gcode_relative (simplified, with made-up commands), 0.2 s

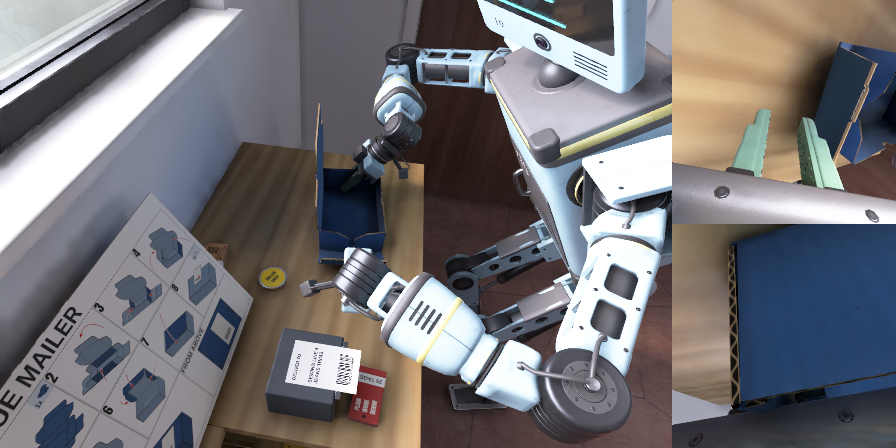R 516 -120 25, 61 1 -79, 1 100 1, 15. L 508 232 56, -1 -59 -81, -3 -81 59, 26. Base. Camera 569 749 719, -3 -72 -70, -100 0 4

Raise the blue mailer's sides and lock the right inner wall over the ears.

T1 G91 G1 X0.7 Y-0.5 Z8.0 A0.0 B-0.1 C0.3 S14.9
T2 G91 G1 X-2.8 Y-17.8 Z15.0 A0.8 B0.1 C0.7 S25.8
